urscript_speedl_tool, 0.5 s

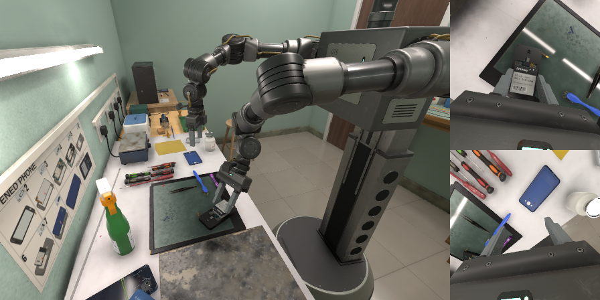R -127 386 813, -4 100 0, 24 1 97, 79. L -11 480 507, -40 84 -37, -67 1 74, 49. Camera 521, 0 48 88, 100 0 0

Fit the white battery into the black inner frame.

speedl(in_tool([0.059, 0.062, 0.047, -0.20, 0.23, 1.04]), a=5) # right
rq_move(71) # right
speedl(in_tool([0.000, 0.000, 0.000, 0.00, 0.00, 0.00]), a=5) # left
rq_move(146) # left
